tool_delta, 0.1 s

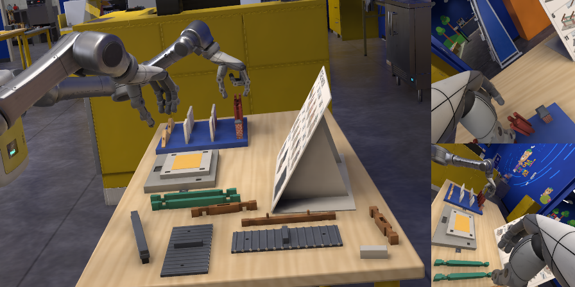R -164 294 1325, 16 96 23, 53 -28 80, 40, tips 14 23 134, 25 79 135, 6 79 136, -11 80 131. L 22 397 1979, 0 100 0, -100 0 4, 31, tips 13 -18 134, 16 -84 135, 7 -47 81, -11 -44 71. Base. Camera 536, -3 27 96, 99 11 0

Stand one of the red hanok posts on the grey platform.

R496501503500501500499t500500501i500500500m500501500r500500500 L500496503500500500501t500500500i500500500m500500500r500501500
